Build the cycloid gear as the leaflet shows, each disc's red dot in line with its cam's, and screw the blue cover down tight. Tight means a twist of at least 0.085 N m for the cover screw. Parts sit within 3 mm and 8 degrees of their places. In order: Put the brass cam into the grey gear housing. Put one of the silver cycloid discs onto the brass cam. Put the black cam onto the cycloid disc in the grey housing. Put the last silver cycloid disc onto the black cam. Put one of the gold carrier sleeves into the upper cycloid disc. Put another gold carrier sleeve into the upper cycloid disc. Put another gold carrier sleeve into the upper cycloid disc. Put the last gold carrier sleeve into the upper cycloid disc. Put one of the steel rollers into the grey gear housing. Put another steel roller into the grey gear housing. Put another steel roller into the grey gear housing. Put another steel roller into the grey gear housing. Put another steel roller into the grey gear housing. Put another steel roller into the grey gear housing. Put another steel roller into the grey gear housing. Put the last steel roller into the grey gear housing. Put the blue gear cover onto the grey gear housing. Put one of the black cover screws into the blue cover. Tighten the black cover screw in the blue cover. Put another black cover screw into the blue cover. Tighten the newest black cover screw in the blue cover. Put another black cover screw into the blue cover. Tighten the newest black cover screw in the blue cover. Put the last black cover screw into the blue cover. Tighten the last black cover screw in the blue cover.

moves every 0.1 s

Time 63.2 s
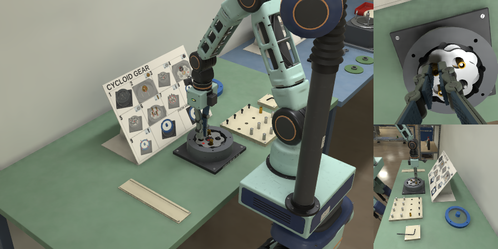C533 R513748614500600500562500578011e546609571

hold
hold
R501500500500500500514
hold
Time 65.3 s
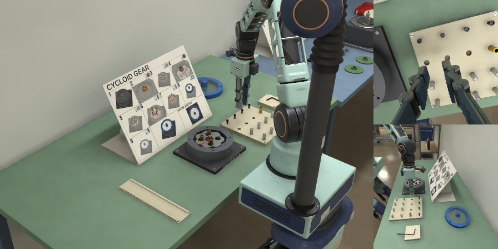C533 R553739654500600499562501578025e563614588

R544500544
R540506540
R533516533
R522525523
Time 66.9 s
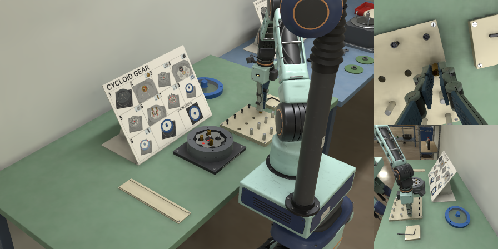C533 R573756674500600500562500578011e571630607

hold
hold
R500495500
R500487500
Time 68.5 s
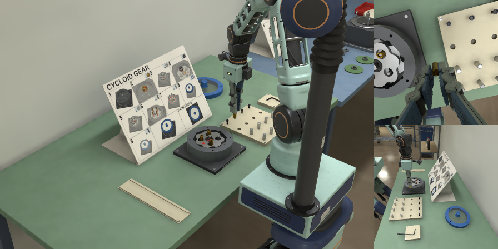C533 R541734633500600501562499578011e562605573

R464501452
R467503456
R473507465
R485512481
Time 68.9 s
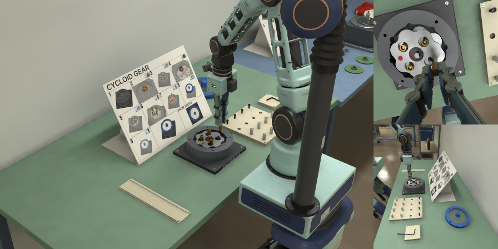C533 R528736616501600501562499578011e559603564

R495513493
R499507499
hold
hold
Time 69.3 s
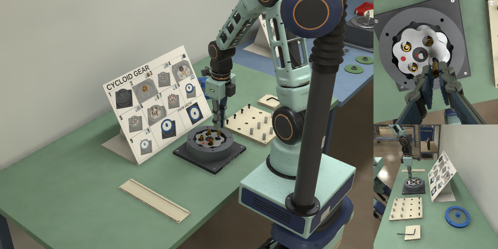C533 R528739615500600500562500578011e557603566

R500504500
R500510500
R500515500
R500518500
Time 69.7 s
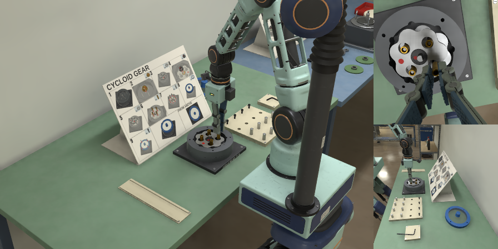C533 R528744615500600500562500578011e555605568

R500517500
R500514499
R500507500
R500502500
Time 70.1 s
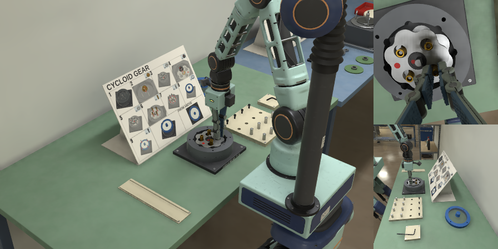C533 R528748615500600500562500578011e553607572

hold
hold
R500500500500500500514
hold
hold
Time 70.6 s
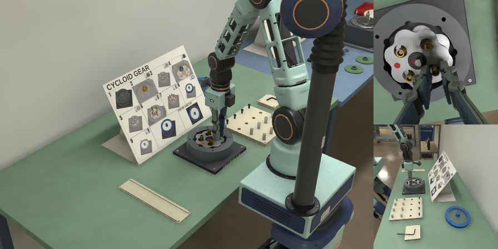C533 R528748615500600500562500578022e553607572

hold
R500495500
R500486500
R507479505
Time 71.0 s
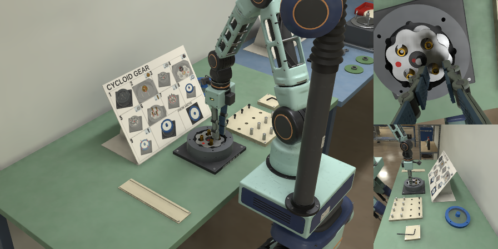C533 R528746615500600500562500578025e554606570

R519477513
R531482522
R541492528
R546499531
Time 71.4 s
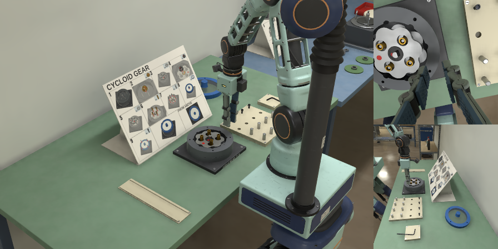C533 R540738623500600500562500578025e561604569

R548501532
R543507529
R532519521
R518528513
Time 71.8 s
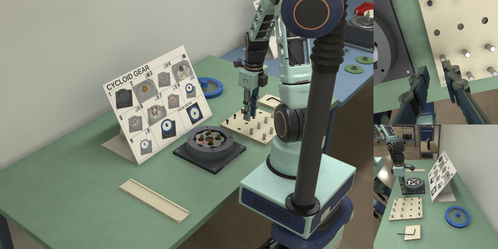C533 R558742635500600499562501578025e566607578

R508532506
R501529500
R499524499
R499515500
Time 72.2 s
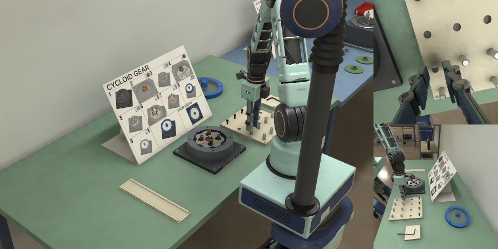C533 R560754637500600499562500578025e565613587

R500506500
R500501499
hold
hold
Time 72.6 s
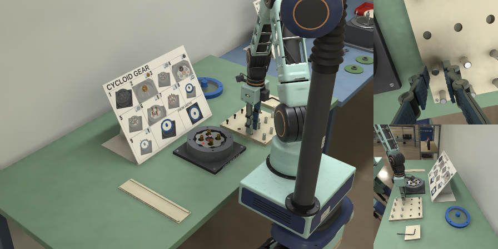C533 R560756637500600500562500578025e565614588

R500500500500500500475
hold
hold
hold
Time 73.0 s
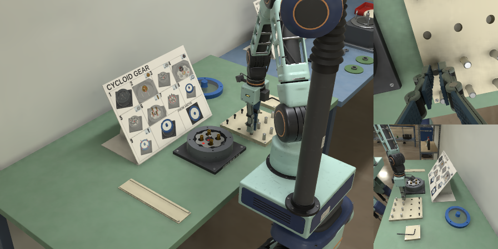C533 R560756637500600500562500578011e565614588

hold
hold
R500495500
R500487500
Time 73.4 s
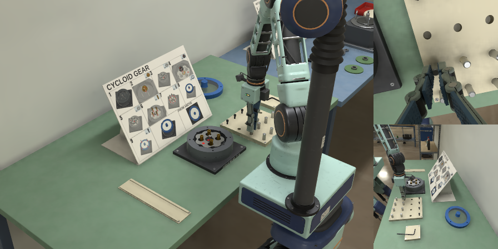C533 R560755637500600500562500578011e565613588

R500474500
R500461501
R494457496
R483462488
